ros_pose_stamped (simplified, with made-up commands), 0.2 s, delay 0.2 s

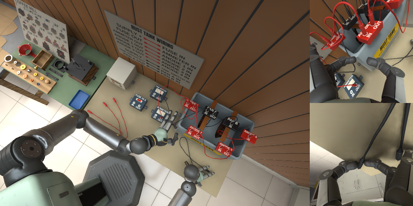R 599 -234 761, 12 -39 -91, 99 8 10, 13, tips 0 -17 126, 23 102 130, 0 14 130, -23 102 129. L 617 72 991, 89 -9 -45, -32 -83 -46, 22, tips 0 21 129, 23 -102 129, 0 -19 130, -23 -102 130. Base. Camera 461 22 1969, 13 23 -96, 87 -50 -1
right_pose: {position: {x: 0.5988, y: -0.2342, z: 0.7609}, orientation: {x: 0.672, y: 0.710, z: -0.102, w: 0.182}}
right_gripper: {position: 0.0127}
right_thumb: {thumb_x: 0.0000, thumb_y: -0.0169, thumb_z: 0.1259}
right_index: {index_x: 0.0230, index_y: 0.1016, index_z: 0.1301}
right_middle: {middle_x: 0.0000, middle_y: 0.0136, middle_z: 0.1303}
right_ring: {ring_x: -0.0230, ring_y: 0.1023, ring_z: 0.1295}
left_pose: {position: {x: 0.6167, y: 0.0716, z: 0.9909}, orientation: {x: -0.808, y: 0.272, z: -0.509, w: 0.115}}
left_gripper: {position: 0.0223}
left_thumb: {thumb_x: 0.0000, thumb_y: 0.0209, thumb_z: 0.1291}
left_index: {index_x: 0.0230, index_y: -0.1023, index_z: 0.1294}
left_middle: {middle_x: 0.0000, middle_y: -0.0191, middle_z: 0.1305}
left_ring: {ring_x: -0.0230, ring_y: -0.1017, ring_z: 0.1301}
base: {forward: 0.0000, left: 0.0000, turn_left: 0.000}

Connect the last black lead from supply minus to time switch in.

right_pose: {position: {x: 0.5991, y: -0.2337, z: 0.7545}, orientation: {x: 0.673, y: 0.710, z: -0.100, w: 0.184}}
right_gripper: {position: 0.0063}
right_thumb: {thumb_x: 0.0000, thumb_y: -0.0174, thumb_z: 0.1280}
right_index: {index_x: 0.0230, index_y: 0.1028, index_z: 0.1294}
right_middle: {middle_x: 0.0000, middle_y: 0.0081, middle_z: 0.1283}
right_ring: {ring_x: -0.0230, ring_y: 0.1018, ring_z: 0.1295}
left_pose: {position: {x: 0.6177, y: 0.0714, z: 0.9906}, orientation: {x: -0.808, y: 0.273, z: -0.509, w: 0.115}}
left_gripper: {position: 0.0221}
left_thumb: {thumb_x: 0.0000, thumb_y: 0.0211, thumb_z: 0.1291}
left_index: {index_x: 0.0230, index_y: -0.1029, index_z: 0.1294}
left_middle: {middle_x: 0.0000, middle_y: -0.0197, middle_z: 0.1306}
left_ring: {ring_x: -0.0230, ring_y: -0.1020, ring_z: 0.1300}
base: {forward: 0.0001, left: 0.0000, turn_left: 0.000}
